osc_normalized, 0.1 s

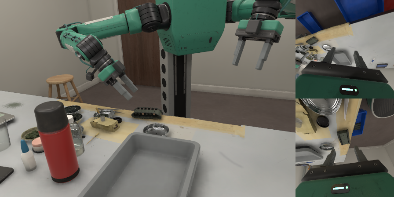R 440 -480 845, 35 54 -77, -83 56 1, 62. L 661 -180 954, 11 -40 -91, 96 30 -2, 62. Camera 1147 -675 1122, -87 32 -38, 36 93 -6

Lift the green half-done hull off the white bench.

[0.000, -0.001, -0.007, 0.000, 0.000, 0.000, -0.13, 0.007, -0.004, -0.004, 0.007, -0.001, -0.017, -0.12]
